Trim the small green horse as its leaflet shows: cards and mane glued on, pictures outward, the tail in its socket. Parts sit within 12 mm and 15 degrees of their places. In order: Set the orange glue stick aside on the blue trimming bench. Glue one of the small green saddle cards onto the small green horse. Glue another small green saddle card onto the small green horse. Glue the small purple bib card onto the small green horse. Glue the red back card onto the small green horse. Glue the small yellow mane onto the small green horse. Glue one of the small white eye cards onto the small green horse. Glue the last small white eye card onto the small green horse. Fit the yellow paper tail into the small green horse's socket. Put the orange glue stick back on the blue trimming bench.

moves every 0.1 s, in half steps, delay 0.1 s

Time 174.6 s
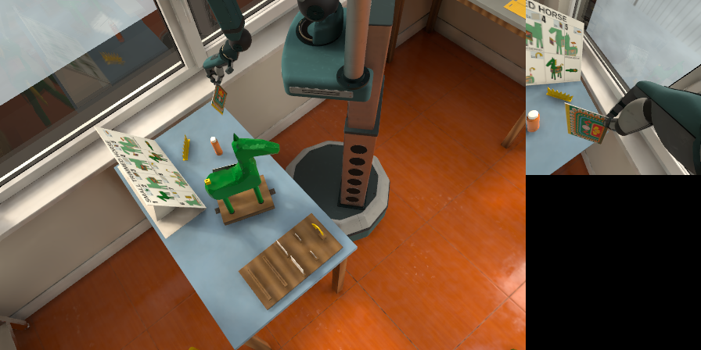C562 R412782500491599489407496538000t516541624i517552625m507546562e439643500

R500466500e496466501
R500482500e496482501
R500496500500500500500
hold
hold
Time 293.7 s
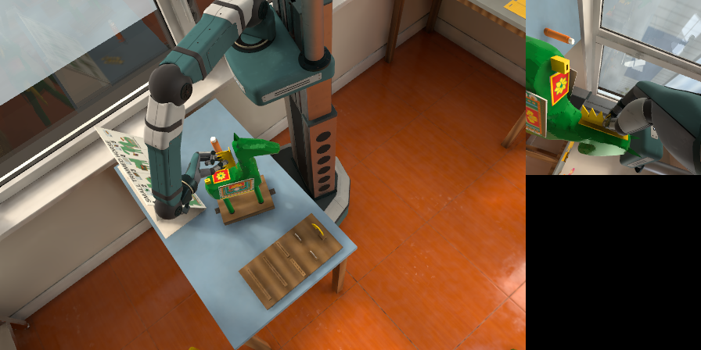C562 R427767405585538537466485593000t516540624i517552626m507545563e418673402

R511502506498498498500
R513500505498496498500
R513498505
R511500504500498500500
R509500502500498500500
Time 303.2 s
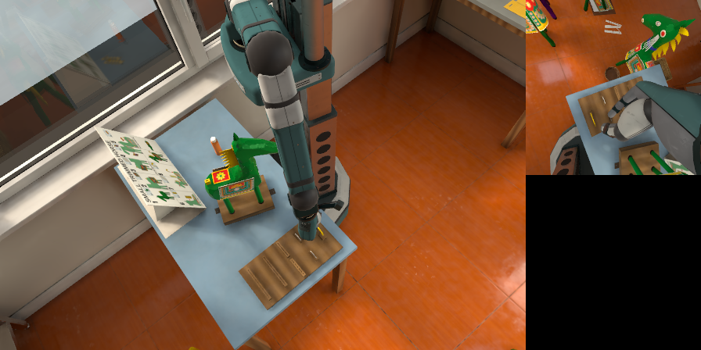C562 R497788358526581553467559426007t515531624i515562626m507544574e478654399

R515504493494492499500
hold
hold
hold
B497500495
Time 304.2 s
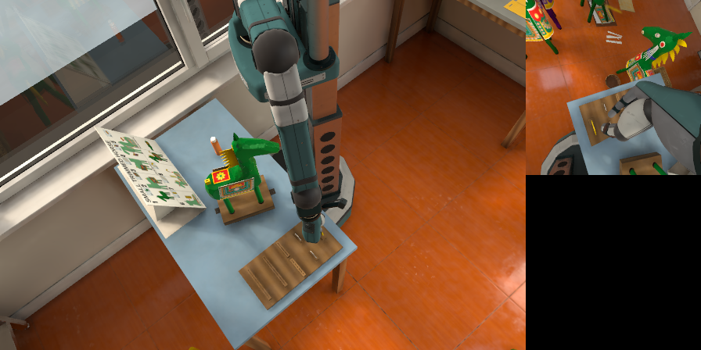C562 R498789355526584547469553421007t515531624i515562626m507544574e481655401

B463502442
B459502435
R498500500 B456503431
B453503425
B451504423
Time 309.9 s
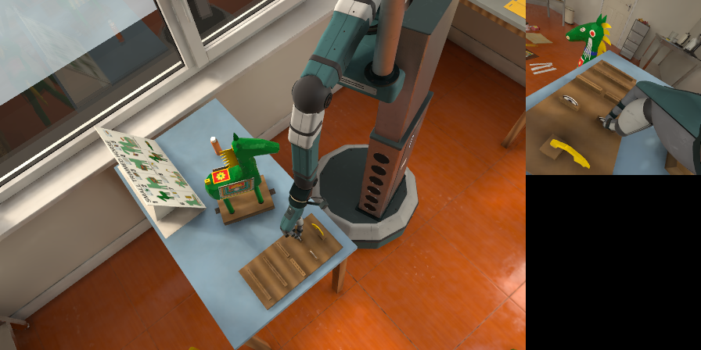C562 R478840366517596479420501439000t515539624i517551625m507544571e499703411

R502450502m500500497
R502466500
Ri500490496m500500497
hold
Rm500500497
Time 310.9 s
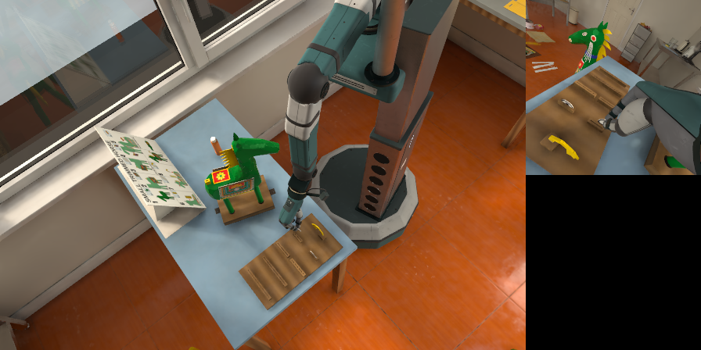C562 R478829371514598484424500435000t515539624i517550625m507544563e496691411

R489494586523472524500
R490502592525470523500
R487504595527470521500
R483506595528472519500t502510496
R477508597530472518500
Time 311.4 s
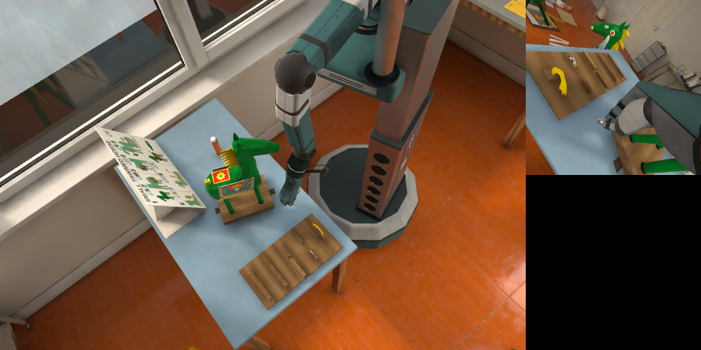C562 R475828396494600506444502417000t515539624i517550625m507545562e489687416

R473510597532472516500
R469510598533472512500
R462508595534472507500
R458508592537472501500
R451508590536472495500
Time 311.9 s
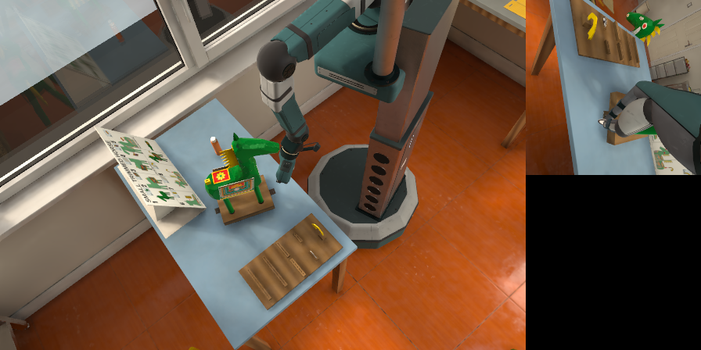C562 R467830422477592530467522408000t515539624i517550625m507545562e477687428

R445508581533472491500
R441508571532472485500
R435506562529470482500
R431504551524470479500
R427504541522468477500
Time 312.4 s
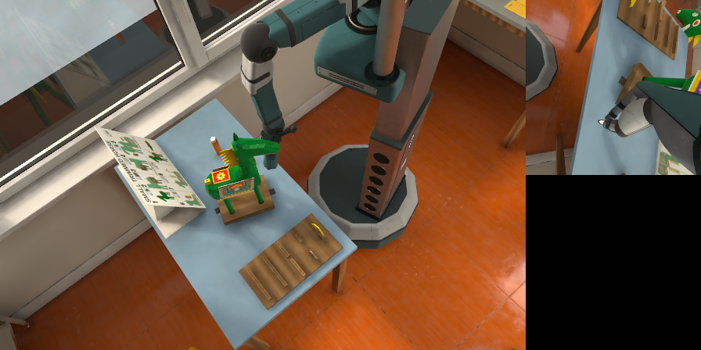C562 R452833443474582550496551414000t515539624i517550625m507545562e467685443

R425504534517468474500t503510497
R428502525515468474500
R430500518511468475500
R444512515508474478500
R460524512505480483500
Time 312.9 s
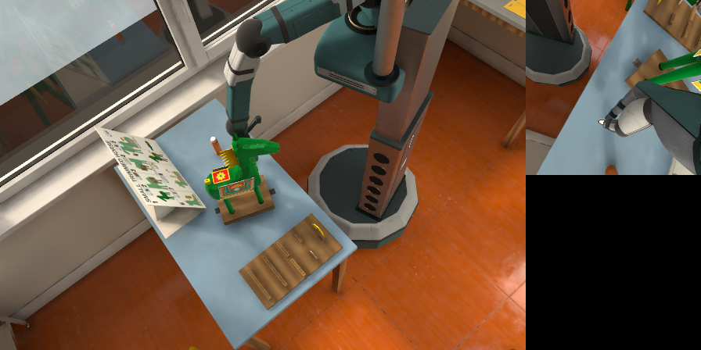C562 R433833452476580555534560428000t515539624i517550625m507545562e463692453

R477530507502488489500
R492530502
R500520500
hold
hold
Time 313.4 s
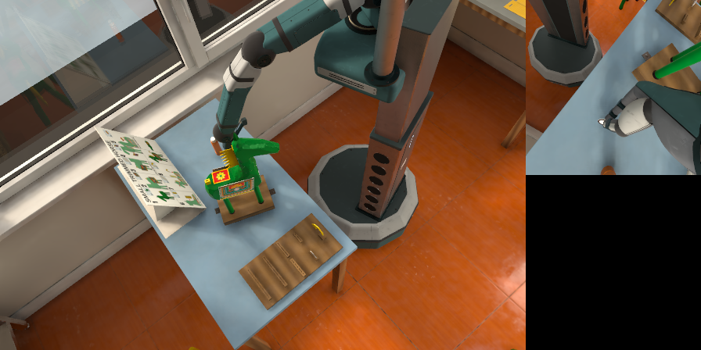C562 R427840454478581555547558433000t515539624i517550625m507545562e465705456

hold
R500508502500496500500
R500514502500494498500
R500514502
R500512502500498500500
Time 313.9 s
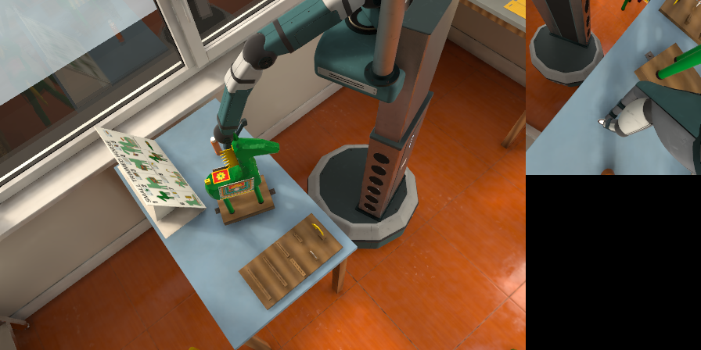C562 R427842454478581554549557434000t515539624i517550625m507545562e465707457

R500508500
R500502500
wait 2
R502498500t502508498i501493498
Rt501503499i500498499
R502496498t500499500i500501500
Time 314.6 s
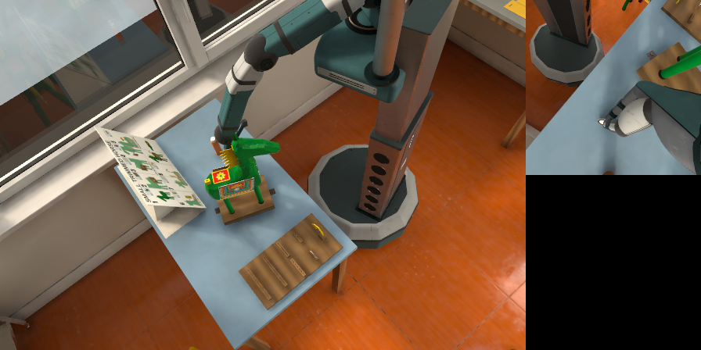C562 R427843454477581554549557434000t515539624i517550625m507545562e466709457

R504496497t500497500i500503500
R507496496t500496500i499509502
R509496494t500494500i498514501m500499505
R509496492t501494500i498516500m500499506
R511496492t500499500i498509500m500500506
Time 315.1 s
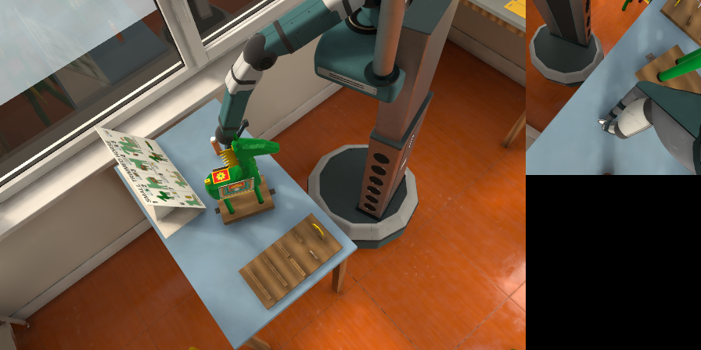C562 R428843453477581554549558434000t515535624i517552626m507545562e466707456

R509488494i499501499m500500503
R507480496t500502500m500500502
R502470500m500500502
R498462502i500499500
R498474502m499500502
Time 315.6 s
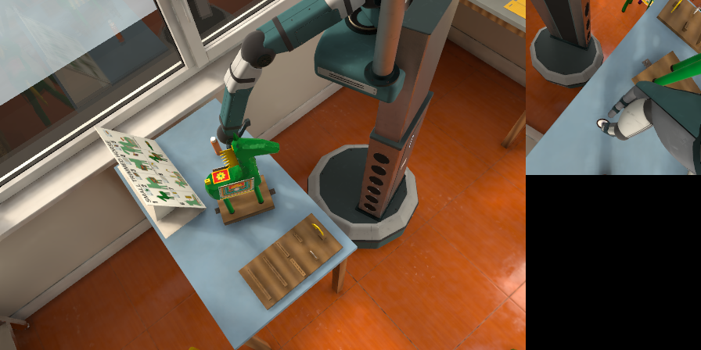C562 R431838452477581554549558435005t515532624i515561625m507544570e465701454

Rm499500502
Rm500500502
Rm500500502
Rm500500502
R500498500
R500494500500502500500
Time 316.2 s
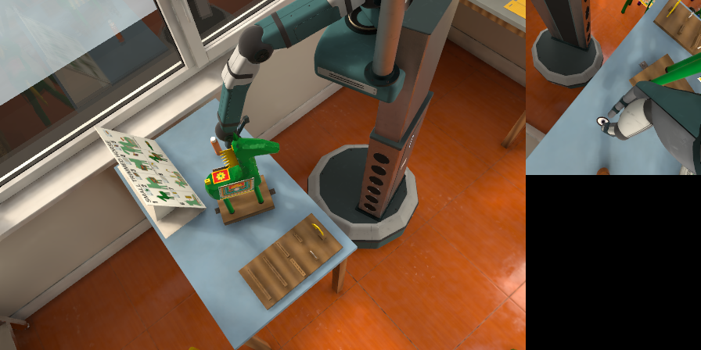C562 R430835452477581554549558435005t515532624i515561626m506544573e464698454

R505468503499512506500
R513442505497526513500
R524442507494544522500
R533456510491560526500
R537460511486568529500
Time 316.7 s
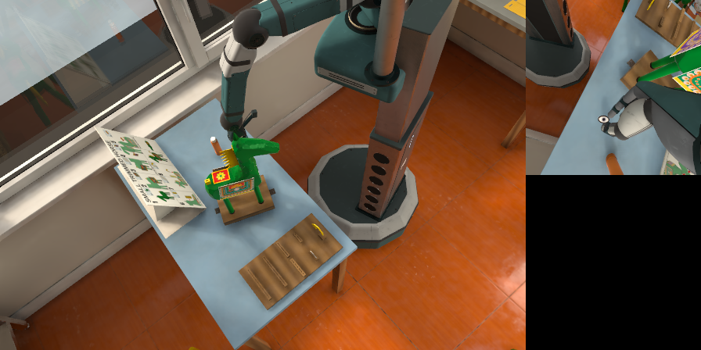C562 R433825453480580557529560426005t515532624i515561626m506544574e463684454

R537456513481570528500
R535454513479570525500
R535454513476568523500
R533456514474564522500
R529460514473558520500
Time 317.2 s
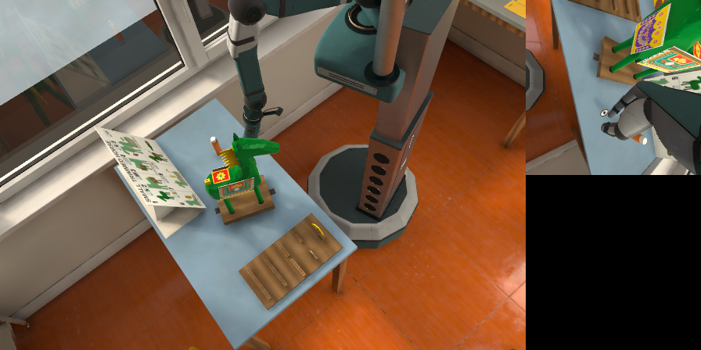C562 R445812456496587548456542421005t515532624i515561626m506544574e464667457

R518476511482536512500
hold
R498502500500500500500
R498502500
hold
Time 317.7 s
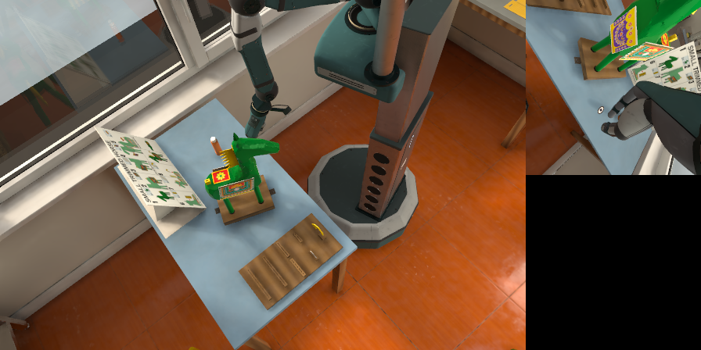C562 R448808457499592540437530429005t515532624i515561626m506544574e464662459

hold
B501500497
R500500500 B504500490
B508500478
B513500466
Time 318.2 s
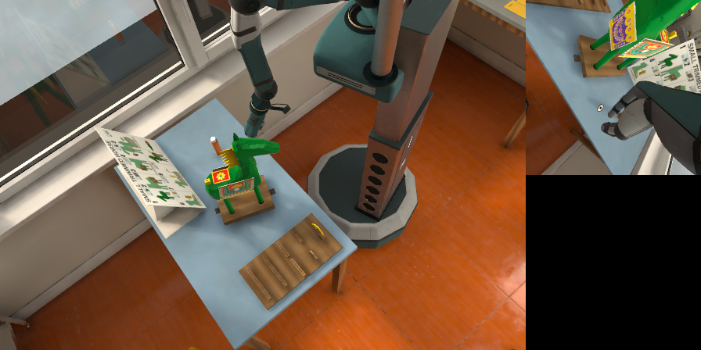C562 R447808460500592540435530430005t515532624i515561626m506544574e463662461

R498500502 B517499455
R498500502 B521499446
R500500502 B524499439
R500500502 B527498433
B528498427
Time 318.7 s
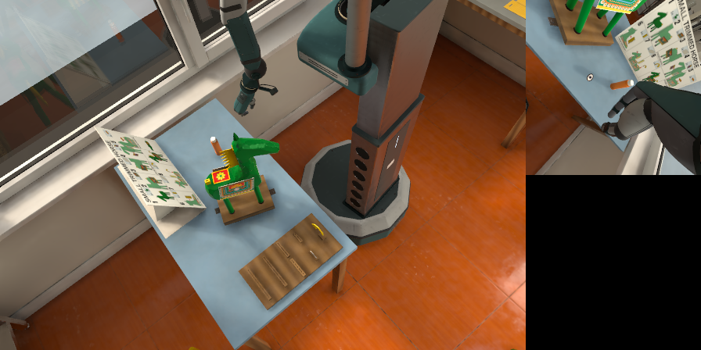C562 R438808488507592539423530444005t515532624i515561626m506544574e455662483

B530498424
B530498423
B530498423
B529498426
B528498431
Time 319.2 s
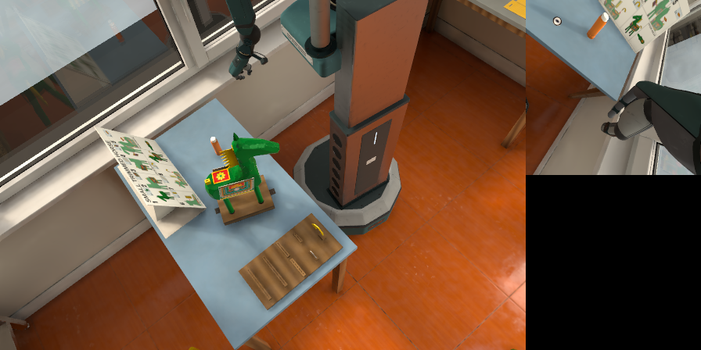C562 R435808533519592535410530469005t515532624i515561626m506544574e450662523

B525498436
B522498444
B519499453
B515499463
B511499472
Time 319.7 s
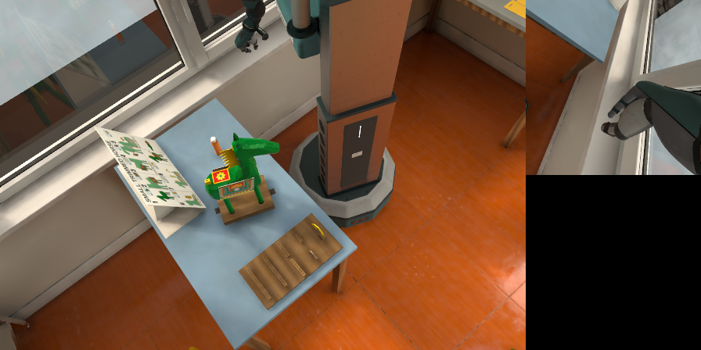C562 R441808566526592531405530489005t515532624i515561626m506544574e454662554

B506499483
R500500498 B503499495
B502500506
B505500517
B508500527
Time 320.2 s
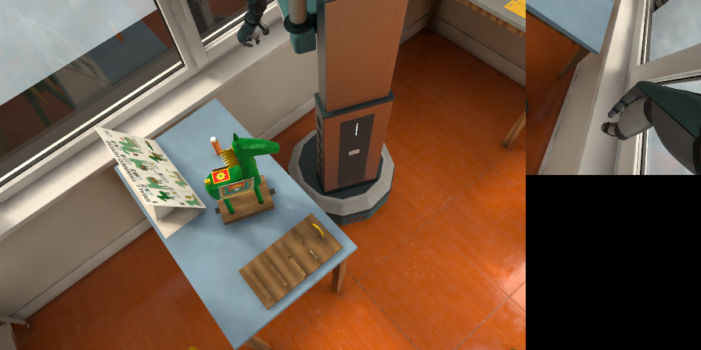C562 R442808571527592530405530492005t515532624i515561626m506544574e456662561

R500500500 B511500536
B514500546
B517500555
B519501562
B521501568
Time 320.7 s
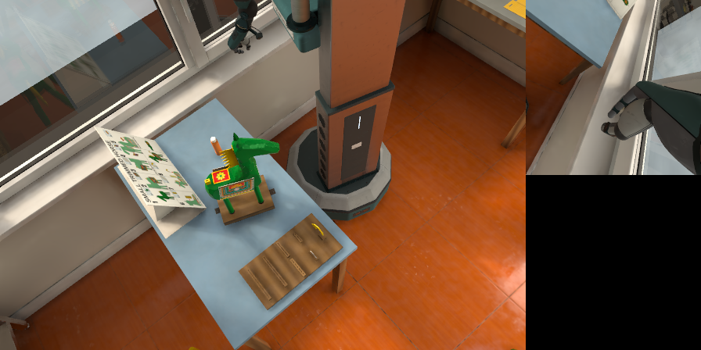C562 R431808562521592534408530476005t515532624i515561626m506544574e447662556

B522501573
R500500498 B524501578
B525502581
B525502583
B525502582
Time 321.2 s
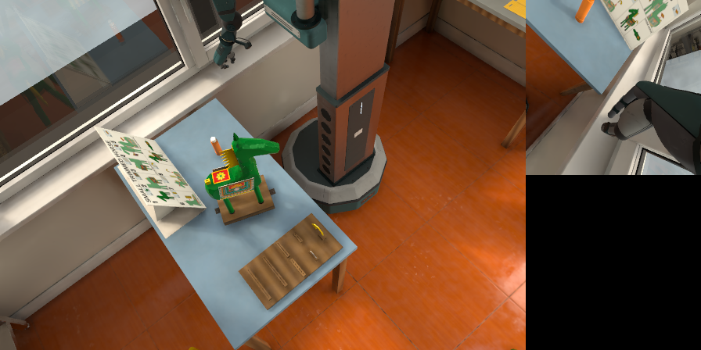C562 R415808544511592538418530451005t515532624i515561626m506544574e433662543

B525502581
B524502578
B523502574
B521502568
B519501561
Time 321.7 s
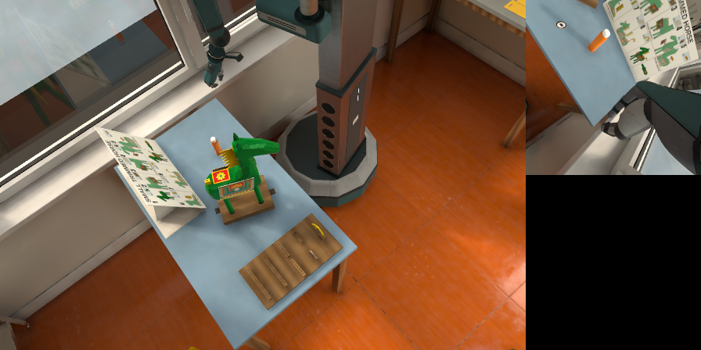C562 R405808521500592540435530430005t515532624i515561626m506544574e422662525

B517501552
B514501545
B511501537
R500498502 B508501526
B505501515
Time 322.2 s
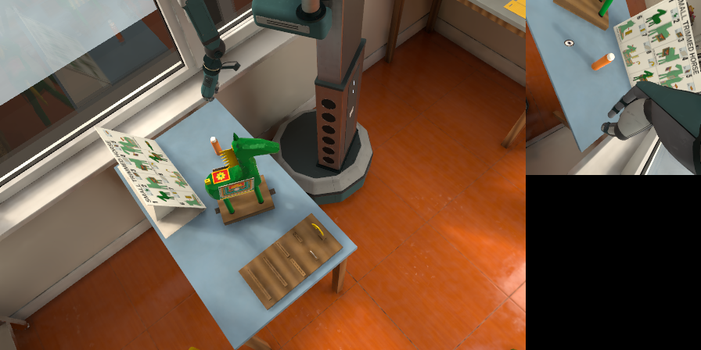C562 R403808506493592539449530420005t515532624i515561626m506544574e419662511

B502501505
hold
R500500500
hold
hold
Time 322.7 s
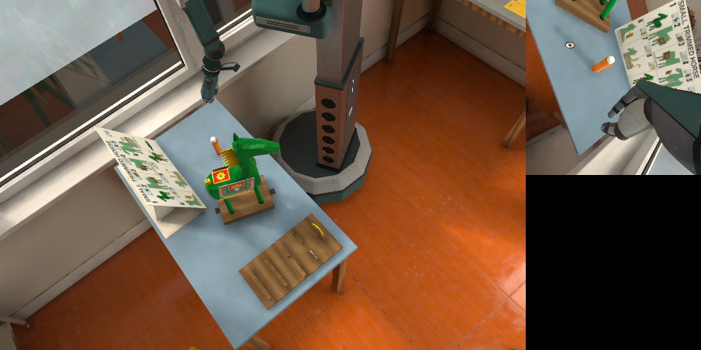C562 R402808505492592539450530419005t515532624i515561626m506544574e418662510

Rt500499500i500502500 B500500500
Rt500490502i499513502
Rt500474503i499528502
Rt500462500i499536499
Rt501466496i501530496
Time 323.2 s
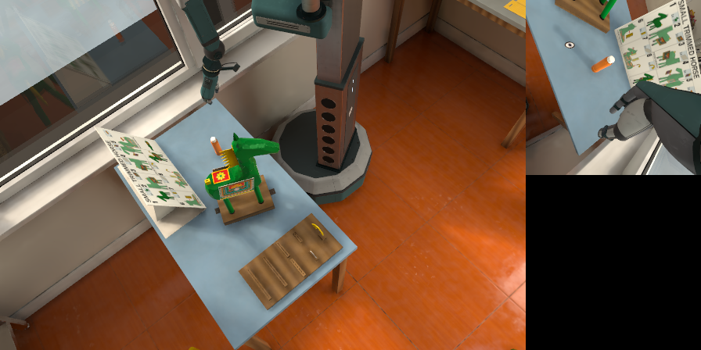C562 R402808505492592539450530419022t515522627i515574628m506544574e418662510

Rt500479496i501519496
hold
Ri500503499
hold
R514508489498500500500t500514501i500489502
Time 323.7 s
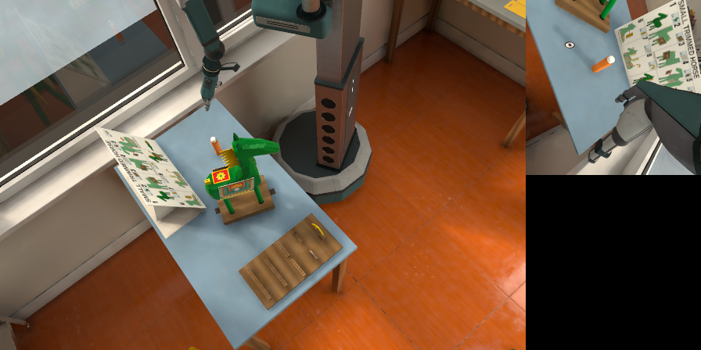C562 R402808505492592539450530419071t515489623i515605624m506544574e418662510

R541522471494500501500t500515500i500483498
R564534454490498502500t500513498i500484496
R577542439486498501500t500509493i500487488
R578548431484498501500t501511486i501489485
R572550422480500500500t501510485i500496492
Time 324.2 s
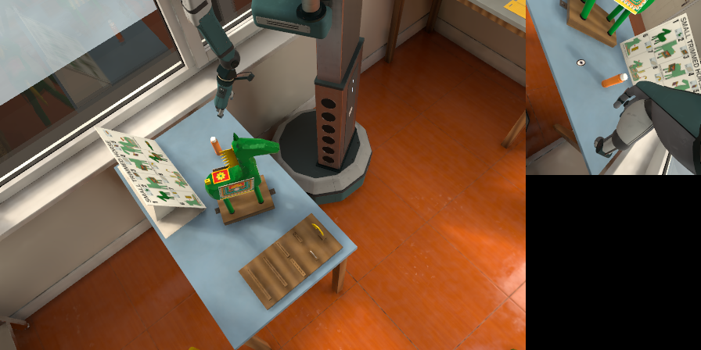C562 R416816494491595531451523416041t515507620i515583617m506544574e422670499

R559552410477502499500t500504491i500497494
R539554402477506497500t499501498i499500500
R524552397476510495500t499504500i500495498m500500499
R512548398474514493500t500502499i500499500m500499500
R504548409476516493500t501506498i501495498m500500498
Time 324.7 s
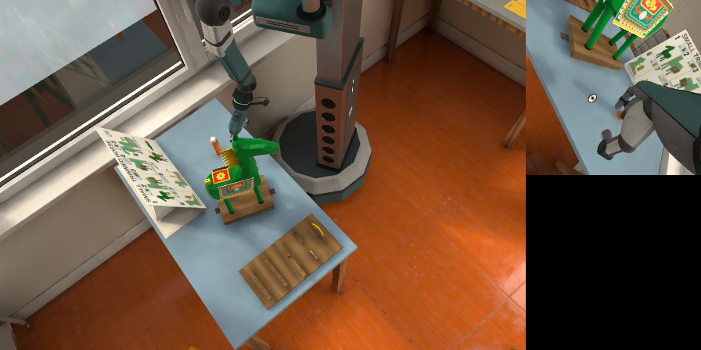C562 R427831468495599512446507416029t515516609i516577609m506544574e435687483

R500548431482514493500t501508498i501493498m500500497
R501544455489508494500t500499499i500501499m500500501
R501540477493504497500
R502530491
R500514498
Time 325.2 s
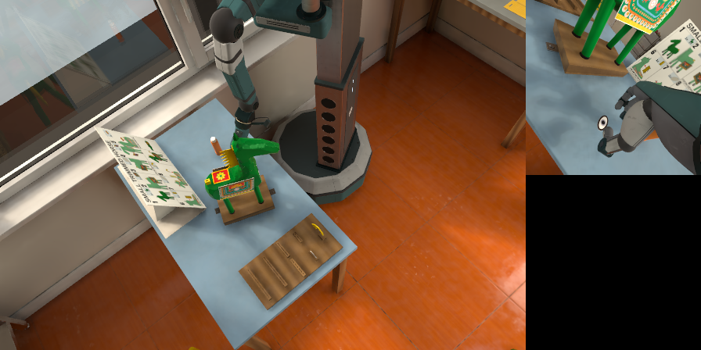C562 R427842455500600501439501420026t516519607i516575608m506543573e441701479

hold
hold
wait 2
R500512500498502498500
R498526500498504498500
R498526500498504498500
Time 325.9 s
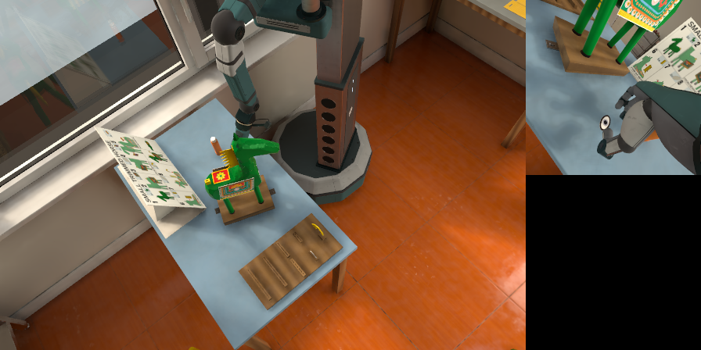C562 R427845455500600500439500421029t516517607i516577608m506543574e442704480

R500518500
R500510502
R500504502
hold
hold
hold
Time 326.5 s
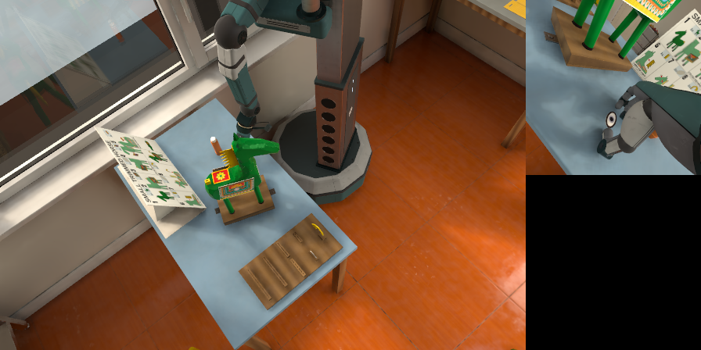C562 R427850455501600499437500422029t516516607i516577608m506543574e442709481

R500500500
R500502500
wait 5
Rt501506499i501495500
hold
Ri501495500
Ri500495500
Ri500495500
Rt500499500i500495500
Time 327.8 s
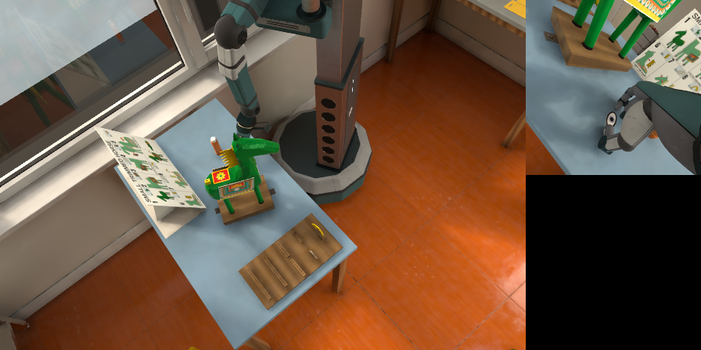C562 R427850455501600499437500422020t517522606i517571607m506543574e443709481

Rt500496500i501495500
Ri501495500
Ri501495500
Ri500495500
Ri500495500
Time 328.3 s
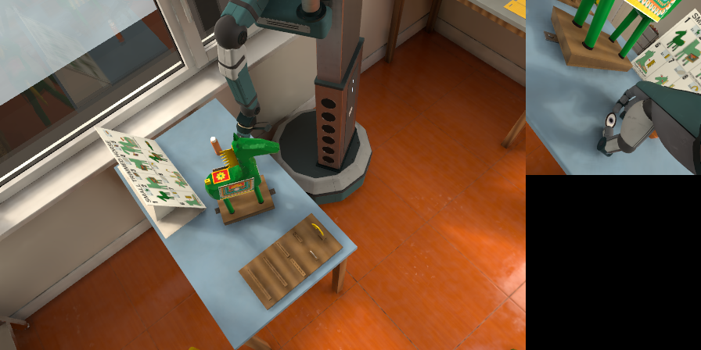C562 R427850455501600499437500422019t517519606i518564607m506543574e443709481

Rt500501500i500499499
Rt500504499i501498498m500500497
hold
Ri500496498m500500497
Rm500500497
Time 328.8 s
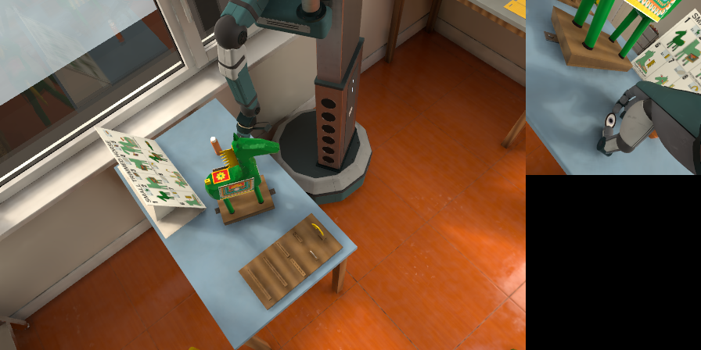C562 R427850455501600499437500422019t517520606i518564608m506543572e443709481

hold
Rt499502499m500500497
hold
R500498500m500500497
R500496500
R500490500
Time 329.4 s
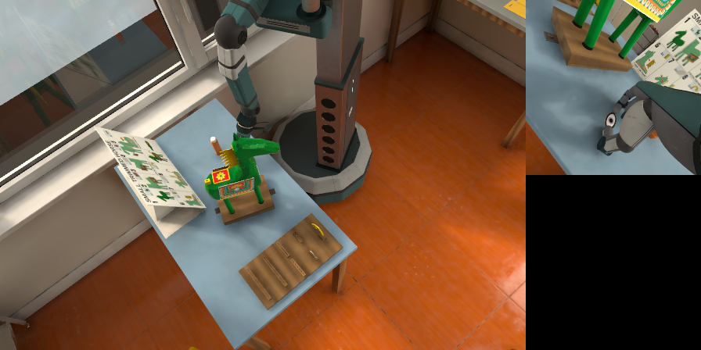C562 R427850455501600499437500422019t517520607i518564608m506544567e443709481

R500486502m500501498
R500484502
R500482500
R500484500
hold
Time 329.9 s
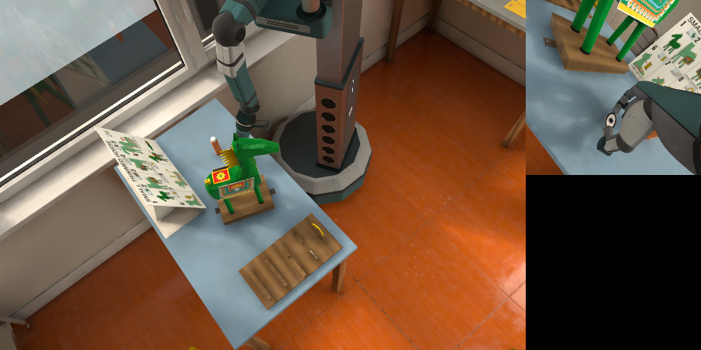C562 R427846455501600499437499422019t517520607i518564608m506545565e442705480

hold
hold
R500480500
R498456498
R491438498500502500500
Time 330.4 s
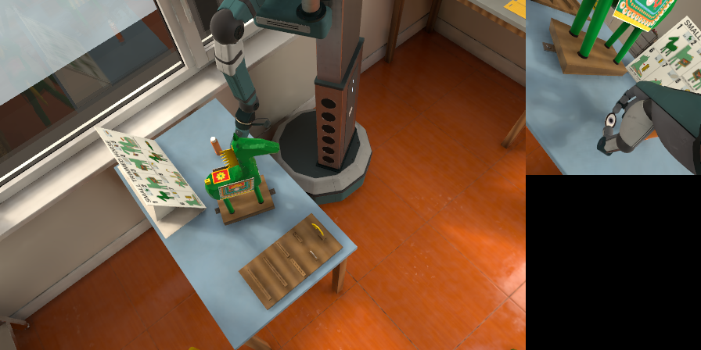C562 R427842455501600499437499422019t517520607i518564608m506545565e441703480

R483428497
R465428497500504502500
R448434496500508502500
R440440504500512500500
R433444514500514500500
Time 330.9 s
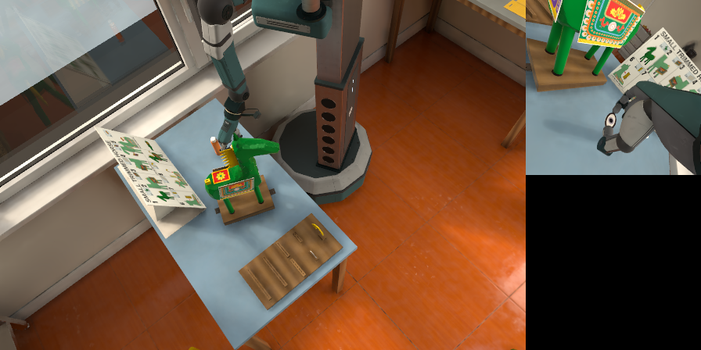C562 R418823454500600498434499425019t517520607i518564608m506545565e437685480

R431456524500518498500
R431468530499520496500
R441490530499518496500
R454510526500514498500
R475522515500508498500
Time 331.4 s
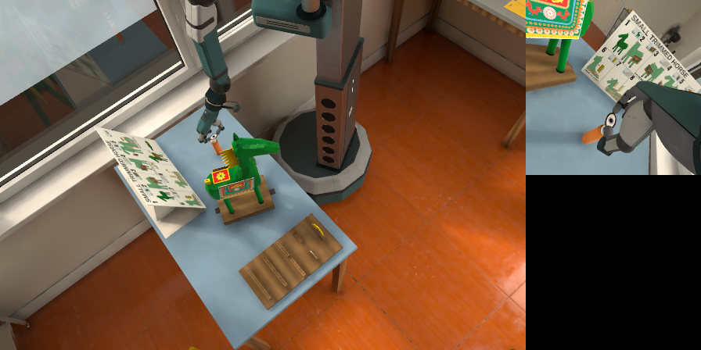C562 R401816460502600498422500437019t517520607i518564608m506545565e429675489

R489526508
R497516505
hold
Rt498502499i501495499
hold
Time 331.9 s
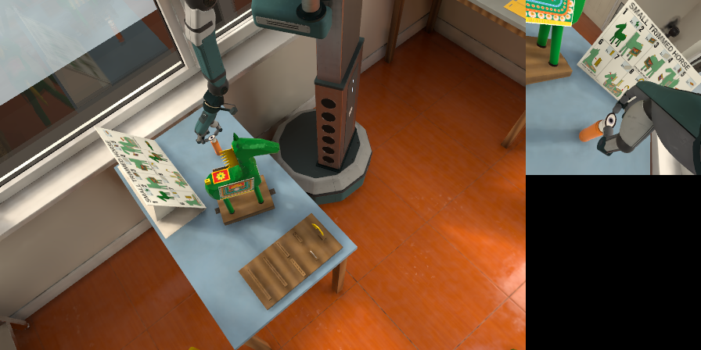C562 R399820462503600498421501439019t517520607i518564608m506545565e427680491

hold
hold
R498504500496500503500
R498508500495502505500
R500510500
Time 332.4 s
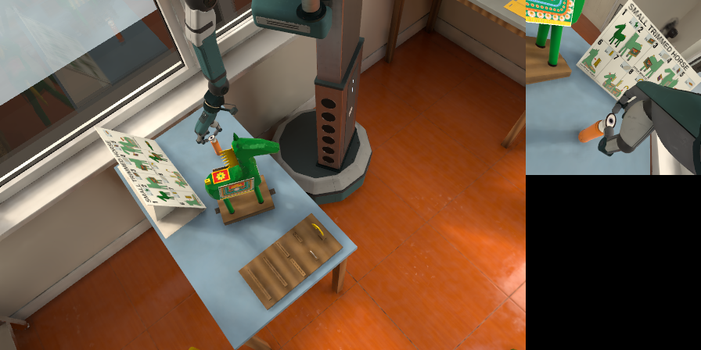C562 R399820462501600496420498439019t515520607i518564609m506545565e427680491

R500510500498500502500
R500508500
R500506500
R500504500
R500504500
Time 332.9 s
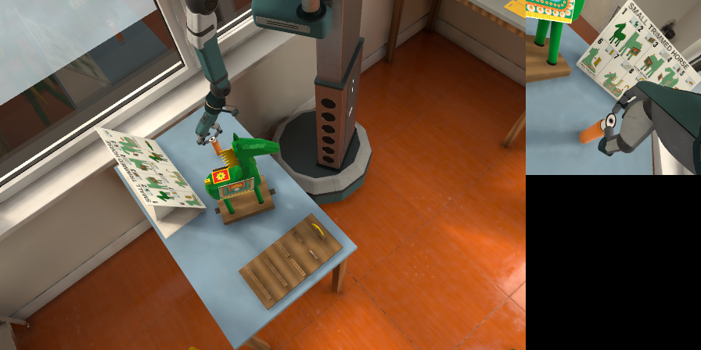C562 R399822462500600495420497440019t515520607i518564609m506545565e427683491

hold
hold
hold
hold
hold
hold
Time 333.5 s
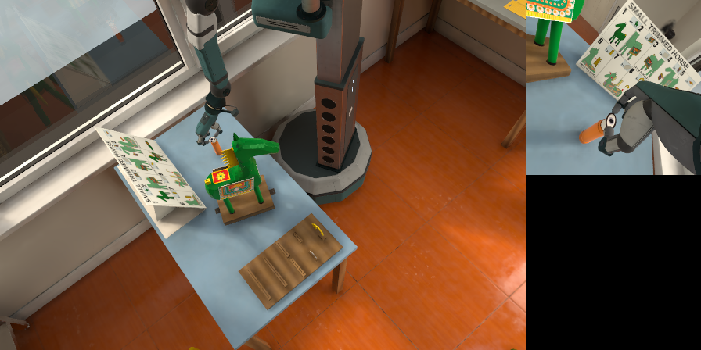C562 R399823462500600495420497440019t515520607i518564609m506545565e427684491

Rt501503499i501494498
hold
hold
Rt500502499i501495498
Rm500500501
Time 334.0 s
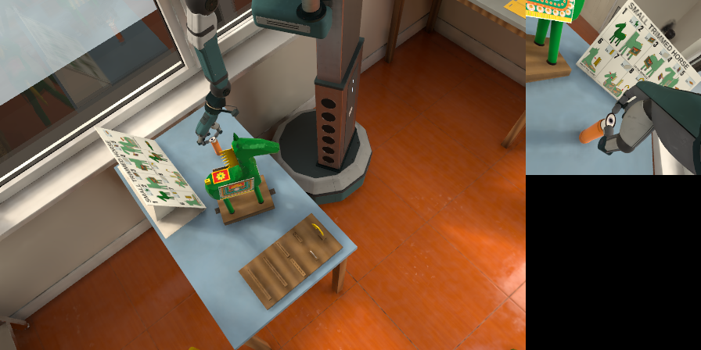C562 R399823462500600495420497440018t516521607i518563609m506545565e427684491

Rt499501499
Rm500500502
Ri500496498
Rt500501499m500499502
R502502502
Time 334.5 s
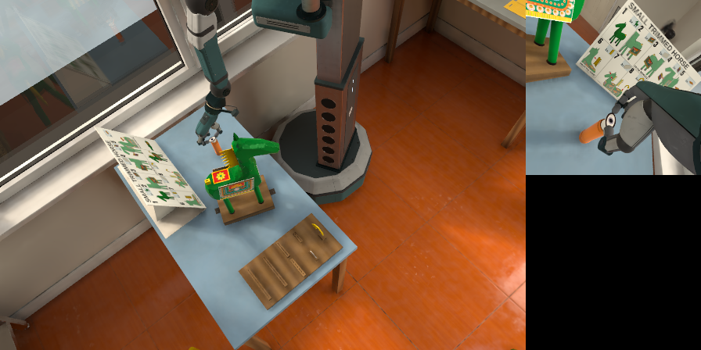C562 R399823462500600495420497440018t516521607i518563609m506545566e427684491

hold
Rm500500501
hold
Rm500500501
R502498500
R504494501
